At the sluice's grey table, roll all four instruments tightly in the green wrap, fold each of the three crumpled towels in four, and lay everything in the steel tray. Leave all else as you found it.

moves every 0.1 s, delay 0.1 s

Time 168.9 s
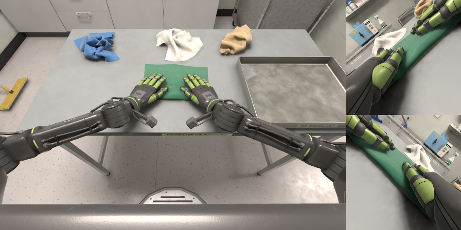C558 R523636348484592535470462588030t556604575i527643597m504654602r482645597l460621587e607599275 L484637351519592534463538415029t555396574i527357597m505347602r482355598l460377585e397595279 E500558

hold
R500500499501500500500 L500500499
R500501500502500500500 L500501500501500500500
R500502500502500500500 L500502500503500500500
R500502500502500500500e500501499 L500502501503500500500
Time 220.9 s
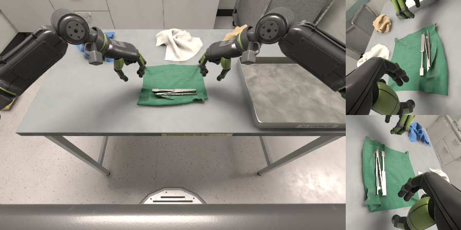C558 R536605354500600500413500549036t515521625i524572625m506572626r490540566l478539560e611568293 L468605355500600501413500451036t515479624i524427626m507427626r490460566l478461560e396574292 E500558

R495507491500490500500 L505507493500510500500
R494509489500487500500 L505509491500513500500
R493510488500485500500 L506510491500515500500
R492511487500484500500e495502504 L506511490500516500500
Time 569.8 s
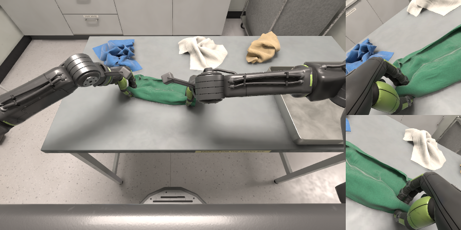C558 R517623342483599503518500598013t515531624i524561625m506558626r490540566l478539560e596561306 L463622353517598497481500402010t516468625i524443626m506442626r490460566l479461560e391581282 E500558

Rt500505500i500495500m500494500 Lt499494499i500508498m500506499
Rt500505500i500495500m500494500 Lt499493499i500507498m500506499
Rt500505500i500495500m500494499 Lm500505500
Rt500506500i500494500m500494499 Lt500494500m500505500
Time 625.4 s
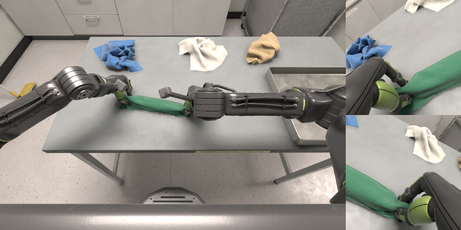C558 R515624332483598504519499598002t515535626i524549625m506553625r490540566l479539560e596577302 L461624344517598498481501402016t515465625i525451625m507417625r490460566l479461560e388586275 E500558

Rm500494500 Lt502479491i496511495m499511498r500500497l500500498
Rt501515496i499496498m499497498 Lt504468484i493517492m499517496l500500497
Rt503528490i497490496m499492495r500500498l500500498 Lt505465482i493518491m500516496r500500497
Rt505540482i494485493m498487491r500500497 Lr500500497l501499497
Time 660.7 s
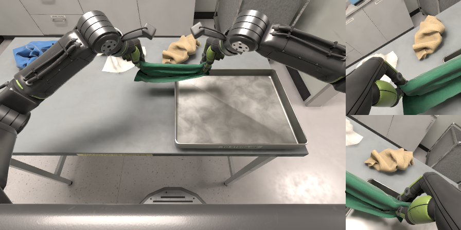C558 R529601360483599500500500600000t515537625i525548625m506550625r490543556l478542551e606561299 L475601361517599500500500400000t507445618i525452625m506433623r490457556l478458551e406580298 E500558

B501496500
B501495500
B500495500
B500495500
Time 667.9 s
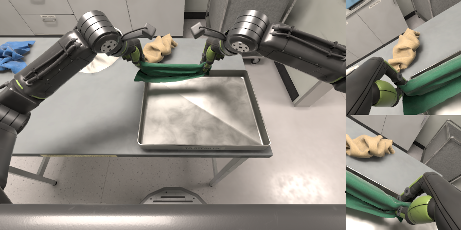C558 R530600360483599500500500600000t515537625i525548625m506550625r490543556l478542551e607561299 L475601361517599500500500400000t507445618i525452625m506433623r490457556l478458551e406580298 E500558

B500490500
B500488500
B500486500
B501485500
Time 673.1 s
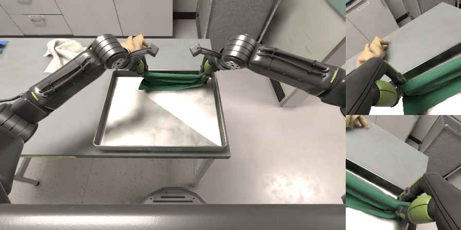C558 R531615362482598500501500600000t515537625i525548625m506550625r490543556l478542551e606568298 L476615364517598500499500400000t507445618i525452625m506433623r490457556l478458551e407586295 E500558

R501501498502500500500 L499501498502500500500
R501503497504500500500 L499502497504500500500
R501503496506500499500 L499503496506500500500
R501504493509500499500 L499504493508500500500
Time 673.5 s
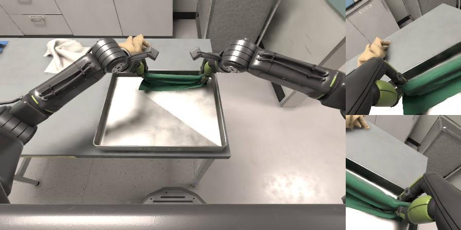C558 R531617362482598504501496600000t515537625i525548625m506550625r490543556l478542551e606569297 L476616363517598504499504400000t507445618i525452625m506433623r490457556l478458551e406587294 E500558

R501504491511500500500 L499504492511500500500
R501503490513500500500e509508489 L499503490513500500500
R501503489514500499500 L499502488514500500500
R501503488514500499500 L498503488515500500500
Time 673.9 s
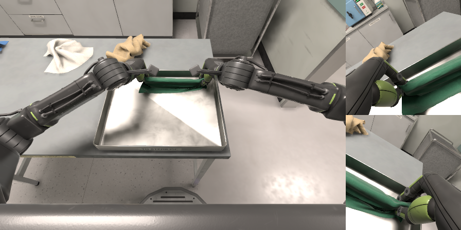C558 R531618360483597518501482598000t515537625i525548625m506550625r490543556l478542551e609573293 L476618361517597517499518402000t507445618i525452625m506433623r490457556l478458551e403591289 E500558

R501503489514500500500 L499503489514500500500
R501503489514500500500 L499503489513500500500e493509484
R501504489513500499500 L499503489513500499500
R501504489512500499500 L499503489512500499500
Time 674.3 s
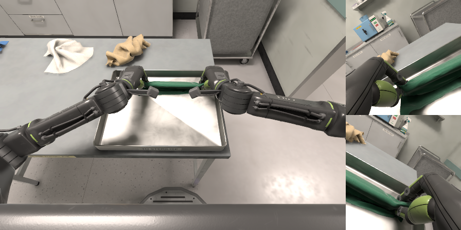C558 R530620356483590540501460592000t515538625i525549625m506550625r490543556l478542551e611579288 L476620357518590539499540408000t507445618i525452625m506433623r490457556l478458551e400596281 E500558

R501504489511500500500 L499503489511499500500
R501504490510500500500 L499504491510499500500
R501503492508500500500 L499503492508500500500
R501502494506500499500 L499502494506501500500
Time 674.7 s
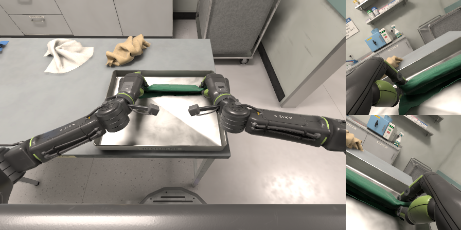C558 R530621353483583553501446584000t515538625i525549625m506550625r490543556l478542551e612584284 L476621354518583553500554416000t507445618i525452625m506433623r490457556l478458551e399601274 E500558

R501502495504500499500 L499501495504500500500
hold
R501501498500500500500
hold
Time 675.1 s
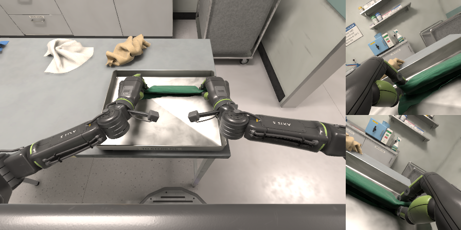C558 R530621352483580557501442582000t515538625i526549625m506550625r490543556l478542551e612586282 L476621353518581556500557418000t507445618i525452625m506433623r490457556l478458551e399602271 E500558

hold
Rt504534483i494486493m499488492r500499501 Lt510486493i494513494m500505498r500500501
R501500499t502512494i499502499m500504498r500498503l501498502 Lt508507502i499496500m500499500r500501504l501502503
Rt500486499i501523502m500522500r500499505l500499504 Lt507532506i499477501m500491502r500502508l501502506
R501499499499500500500t500475500i501527500m500527501r500498506l500498505 L500499499499500500500t507538506i499471501m500488502r500502505l501502507
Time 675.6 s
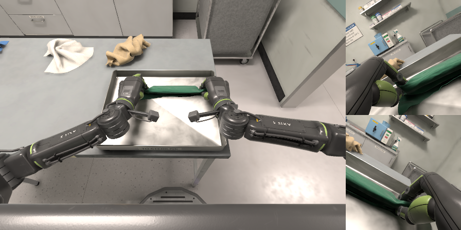C558 R530621352483581557501443582000t515539625i523552626m506552625r490542557l478541552e612586282 L476621353518581556500557418000t508445618i526453625m506432623r490458557l478458551e399602271 E500558

R501498500495500500500t500471501i500526499m500525501r500499504e501492505 L500498500495500500500t506540503i498471499l500501505
R501499501490500500500t499477500i498512498m500512500r500500502l500500502 L499498501490501500500t502525501i498485499r500500502l500501503
R501501501487500500500t499480500i499503499m500503500r500500502l501500502 L498501502487501500500t500521500r500500502
R501501501486500500500t498481500r500500502 L498502502486500500500t499518500i500500501
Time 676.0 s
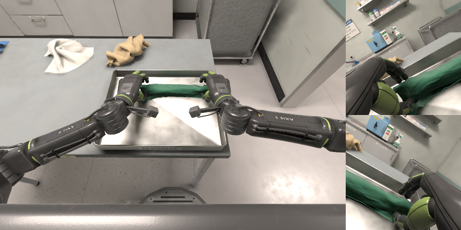C558 R531620352483584551501448586042t517523623i524580625m506580625r490541562l478539556e612583284 L476620354518584551499552414042t517478623i524421625m506421625r490459563l479461559e398600274 E500558

R501501501487500500500t498482500m500499500r500500502l500500502 L498502501487500501500t498517500i501501500r500500502
R501501501487500500500r500500502l500500502 L499502501487500501500t497515501e500488514
R501501501487500500500t497488500 L499502501487500500500t496512501r500500502
R501501501487500500500t497491501r500499501 L498501501487500500500
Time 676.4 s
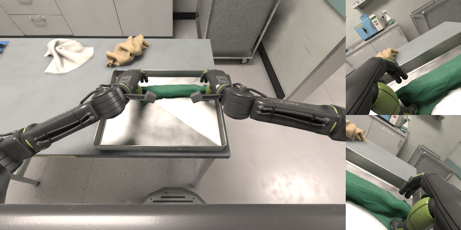C558 R531620353483593534501466594053t516511623i523579625m506579625r490541565l478539559e612579287 L475620354518592534499535406052t518488623i524421625m506421625r490459565l479461559e398595280 E500558

R500500501487499500500t497495501 L498501500487500501500t496507500
R500498501488499500500t498498501 L498500500488501501500t497503500
Rt499501500 L499499500493501500500t498499500
R500498499498500500500t501508500 Lt500493500
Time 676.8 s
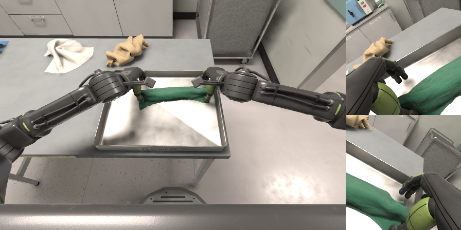C558 R532621353483597515500484599061t513504624i523579625m506579625r490540566l478539560e611574290 L474621354517597516499516401061t514496624i524421625m506421625r490460566l479461559e399592284 E500558

Rt502509500 L500498499t501491500
Rt501508500 Lt502492500
Rt501504500 Lt501495500
hold
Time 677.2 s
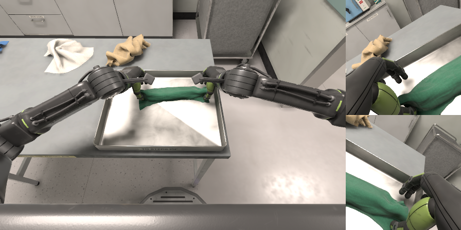C558 R532621353483598513500486599052t515512624i523579625m506579625r490540566l478539560e611574291 L474621354518597514499514401053t514488624i524421625m506421625r490460566l479461559e399591285 E500558

hold
R500498499 L499498499499500500500
R500496498 L499496498
R501493497499500501500e502493501 L497493498499500500500
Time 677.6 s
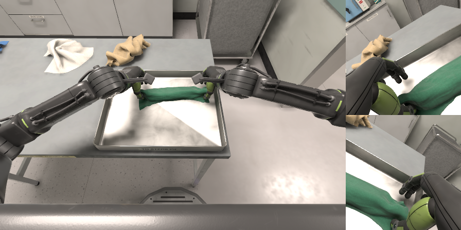C558 R532621353483598513500486599051t515514624i523579625m506579625r490540566l478539560e611574290 L474621354517598513499514401050t515486624i524421625m506421625r490460566l479461559e399591285 E500558

R501491497497500501500 L496491497498500500500
R501486496495500500500 L494486496496500500500
R501481496495500500500 L493482495494500500500
R502476495495499499500 L492477495494501501500
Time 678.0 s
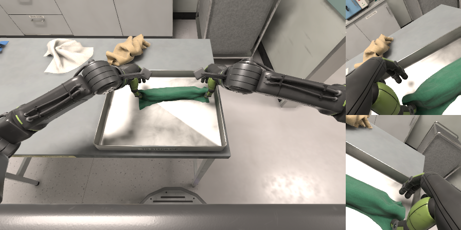C558 R532617351483598509501491600051t515514624i523579625m506579625r490540566l478539560e612571291 L472617353517598510499510401050t515486624i524421625m506421625r490460566l479461559e398589286 E500558

R504473494494498498500 L491473495495503502500
R506470494495495496500 L487470495496505504500
R507468494497492495500 L484468494497507505500
R509467494499490494500 L482467492499510506500
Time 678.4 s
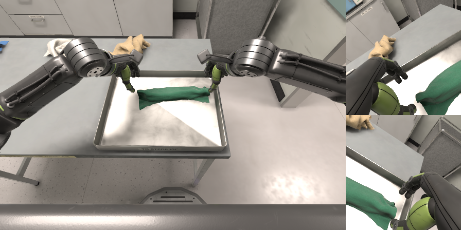C558 R534606349486599501497498600051t515514624i523579625m506579625r490540566l478539560e613564292 L468606351514599501495502400050t515486624i524421625m506421625r490460566l479461559e396582288 E500558

R510468493501490493500e508479496 L482468492501511507500
R510471493501490493500 L483471493501510507500
R509476495500491494500 L485476494501509506500
R506482497500494496500 L489483496500507504500
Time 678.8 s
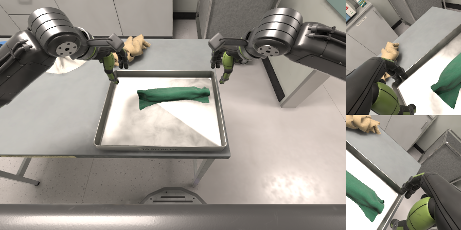C558 R539593347496600500482499598051t515514624i523579625m506579625r490540566l478539560e616556291 L460593348505600500480501402050t515486624i524421625m506421625r490460566l479461559e391573288 E500558

R504488498500496497500 L493489497500504503500
R502494498 L497494498
hold
hold
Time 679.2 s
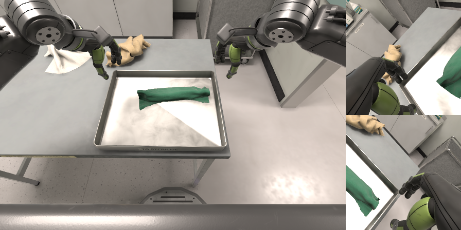C558 R541588346500600500475500597051t515514624i523579625m506579625r490540566l478539560e617553291 L456588347500600500473500404050t515486624i524421625m506421625r490460566l479461559e389570287 E500558

hold
B500502500
B501507500
B502515500
B502523500
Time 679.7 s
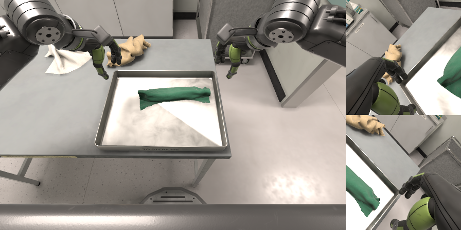C558 R541588346500600500475500597051t515514624i523579625m506579625r490540566l478539560e616553291 L456588347500600500473500404050t515486624i524421625m506421625r490460566l479461559e389570287 E500558

B503531500
B504538500
B505545500
B505550500
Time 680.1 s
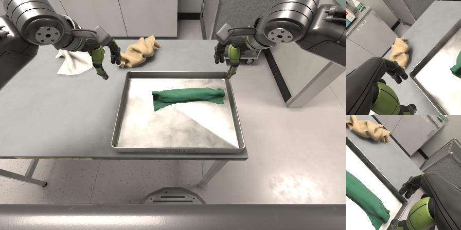C558 R540588346500600500475500597051t515514624i523579625m506579625r490540566l478539560e618553291 L456588347500600500473500404050t515486624i524421625m506421625r490460566l479461559e391570287 E500558

B505554500
B506558501
B506562501
B506564500
